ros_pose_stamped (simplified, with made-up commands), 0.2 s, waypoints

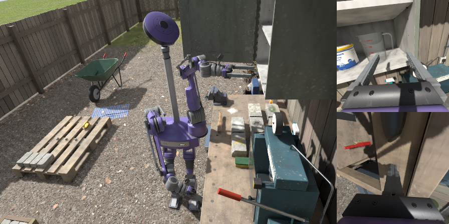R 540 291 53, 13 90 -43, 6 42 90, 0. L 276 525 795, 21 98 0, 98 -21 -6, 80. Camera 1463 419 1304, -81 -25 -52, -22 97 -13
right_pose: {position: {x: 0.5404, y: 0.2911, z: 0.0533}, orientation: {x: 0.060, y: 0.843, z: 0.534, w: 0.038}}
right_gripper: {position: 0.0000}
left_pose: {position: {x: 0.2763, y: 0.5249, z: 0.7951}, orientation: {x: -0.562, y: -0.427, z: -0.538, w: 0.461}}
left_gripper: {position: 0.0797}

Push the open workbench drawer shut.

right_pose: {position: {x: 0.5414, y: 0.3138, z: 0.0523}, orientation: {x: 0.060, y: 0.842, z: 0.534, w: 0.039}}
left_pose: {position: {x: 0.2768, y: 0.5261, z: 0.7946}, orientation: {x: -0.562, y: -0.427, z: -0.538, w: 0.460}}
